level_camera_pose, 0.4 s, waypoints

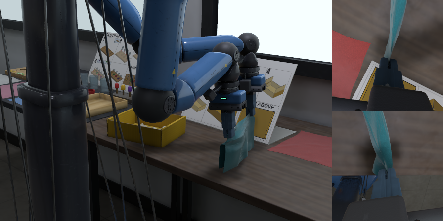R 184 426 1193, 9 99 -5, 87 -10 -48, 2. L 281 423 1390, 10 99 -5, -87 11 49, 2. Base. Camera 553, 0 29 96, 100 -1 0
R546606548509599495587490452002 L570606597510599495413511549002 B500500500

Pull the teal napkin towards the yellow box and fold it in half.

R524626561530594483582466455004 L550626609531594483418535546004
